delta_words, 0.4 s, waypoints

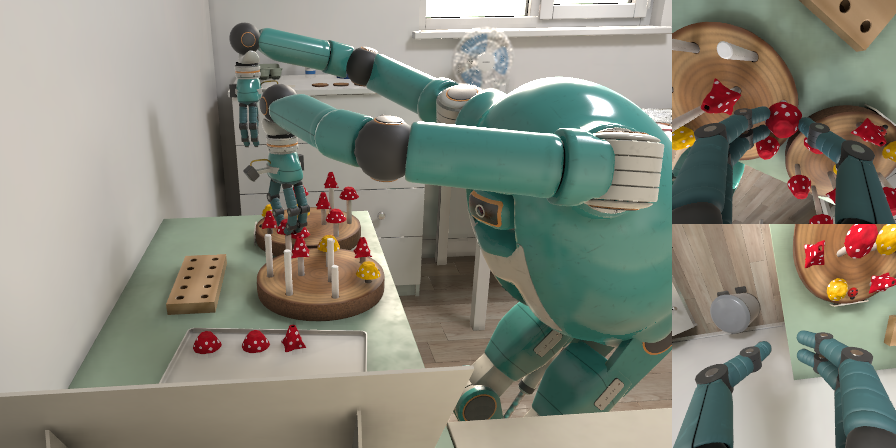R -210 325 1395, 1 100 0, -3 0 -100, 28, tips 0 -23 146, 12 22 146, -12 22 146. L -104 418 1060, 1 100 -1, -57 1 82, 30, tips 0 24 146, 12 -23 147, -12 -23 147. Base. Camera 528, -1 37 93, 100 1 0

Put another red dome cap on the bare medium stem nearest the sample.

R open 1t500499500i500500500m500500501 L down 11 tipaway 0 close 14t500496499i500504499m500504499 B500500500
